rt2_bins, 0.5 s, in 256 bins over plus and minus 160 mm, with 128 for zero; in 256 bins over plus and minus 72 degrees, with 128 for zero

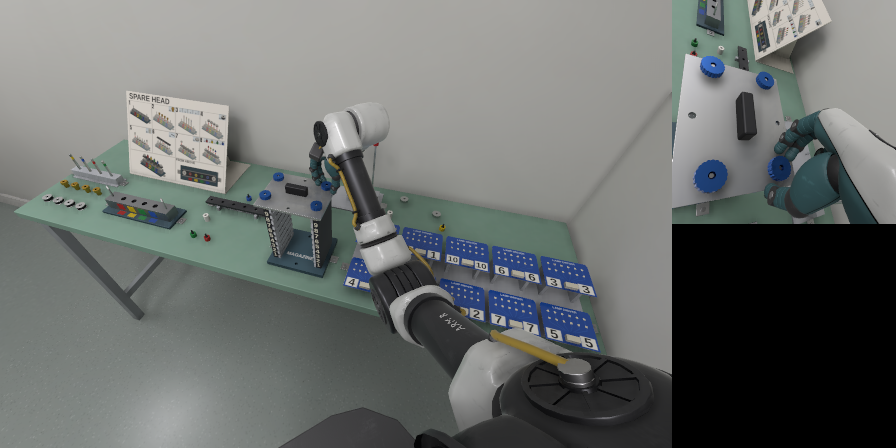R 606 -303 243, 0 -1 -100, 98 20 0, 34, tips 15 22 125, 24 72 126, 6 71 125, -10 40 65, -22 38 58. Base. Head -28 45. Camera 67 -42 713, 62 -33 -71, -47 -88 0

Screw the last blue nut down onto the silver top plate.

0 128 128 128 128 128 213 164 128 128 128 128 128 128 128 128 128 128 128 129 128 128 129 128 128 128 128 128
